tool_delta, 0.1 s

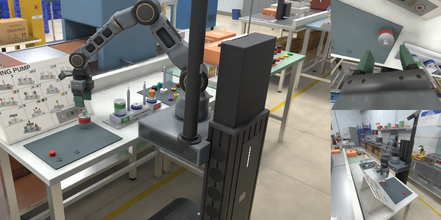R -330 602 1349, 1 100 0, 21 0 98, 64. Base. Camera 730, 2 43 90, 100 -4 0

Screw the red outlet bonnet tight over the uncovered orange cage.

R500500509500500498500 B500500500
